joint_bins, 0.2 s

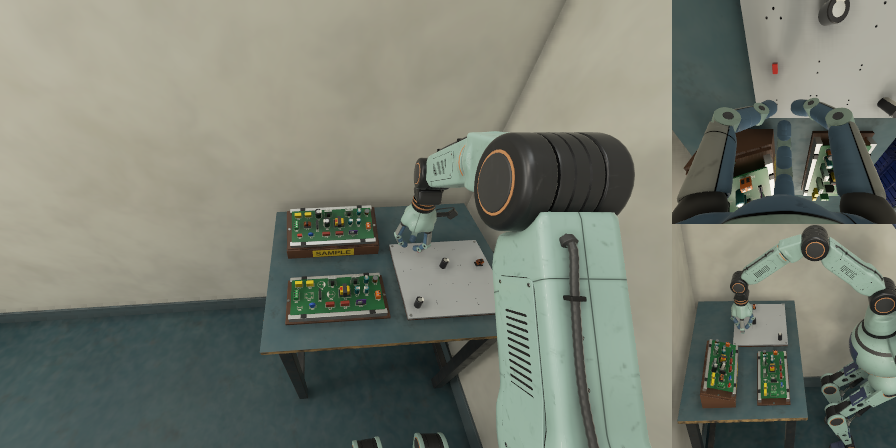R joints 6 37 84 1 49 -156, 546 -57 62, 0 0 -100, -87 50 0, 20, tips 0 -18 147, 16 9 147, -15 9 147. Torso joints 231. Base. Camera 54 204 685, 68 -5 -73, -7 -100 0

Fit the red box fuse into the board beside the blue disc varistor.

137 138 119 130 127 118 36 128 128 128 128 128 128 128 128 128 128 128 128 128
